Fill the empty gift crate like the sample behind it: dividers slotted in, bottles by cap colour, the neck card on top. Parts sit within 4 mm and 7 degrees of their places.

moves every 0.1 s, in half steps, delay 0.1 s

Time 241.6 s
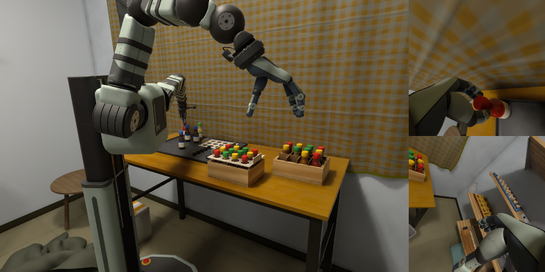C516 R537523378500600500600500492080t513490603i518589604m503590605r489590602e463459420 L456590677499600501516501401024t513480604i520443606m505443606r492466555e459513586

Lt500499500i500502500m500501500
Lt500494499i499504499m500502499r500500499
Lt501491498i499505499m500504498r500500497
hold
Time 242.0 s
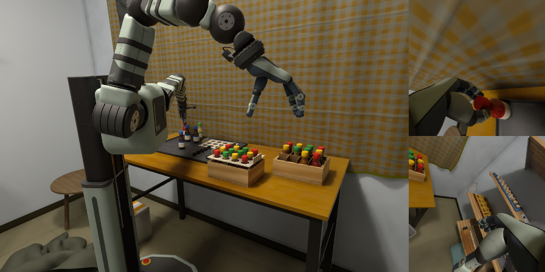C516 R537523378500600500600500492080t513490603i518589604m503590605r489590602e463459420 L456590677499600500516501401022t512479604i520444606m505445606r492466555e459513586

Lt501490498i499506498m500505498
L498496497r500500498
L498488497r500500498
L499472498r500500498e510492497
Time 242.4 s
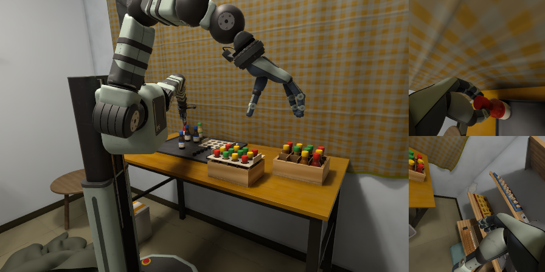C516 R537523378500600500600500492080t513490603i518589604m503590605r489590602e463459420 L456590677499600500516500401021t513479604i520445605m506446605r492466552e459512586

L501450497e517480493
L503426489r500500498e518458487
L510410481t501488497i499506499m499505498e519442477
L521406465500504500500t501487497i499507499m499506498r500499498
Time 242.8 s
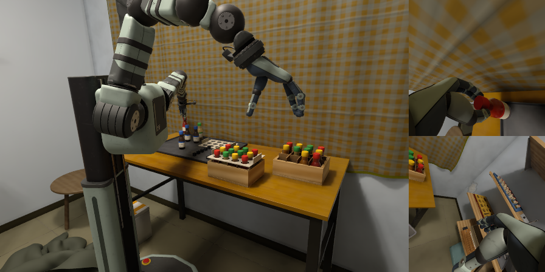C516 R537523378500600500600500492080t513490603i518589604m503590605r489590602e463459420 L457578676499600500516501401021t512479604i520445605m506446605r492466549e464503582

L533414449499510498500t501486496i499507498
L544430436500518500500i499508498
L551450424498524501500r500499499
L558470416498526501500
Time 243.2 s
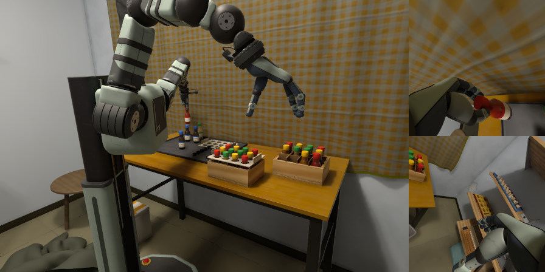C516 R537523378500600500600500492080t513490603i518589604m503590605r489590602e463459420 L465561664499600501506501400020t512478604i520445606m505446605r492465548e471486570

L561482414500524500500
L561488414500524500500
L560492412497524499500
L559492413497522499500
